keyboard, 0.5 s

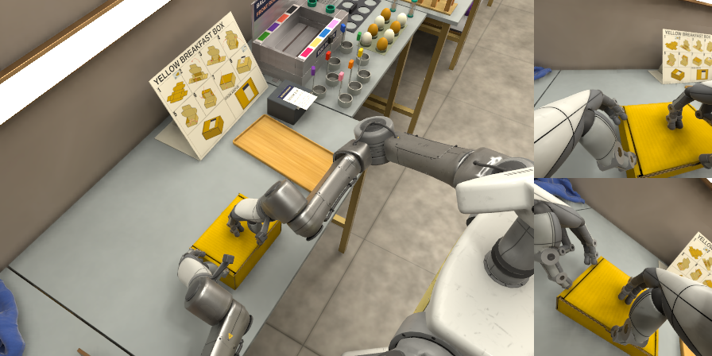R -44 1067 654, 7 100 -5, -82 9 57, 49, tips 14 20 134, 26 85 135, 7 85 135, -11 45 64. L -135 1075 577, 36 79 50, 87 -8 -49, 60, tips 12 -13 134, 26 -89 135, 7 -89 135, -11 -43 71. Base. Camera 1969, 0 78 62, 100 0 0

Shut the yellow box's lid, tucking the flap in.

R> a1 f1 k1 l1 z6 thumb 0 -4 0 index 0 3 0 middle 0 2 0 ring 0 -1 7 L> a2 r10 w2 i1 j1 x2 index -1 1 1
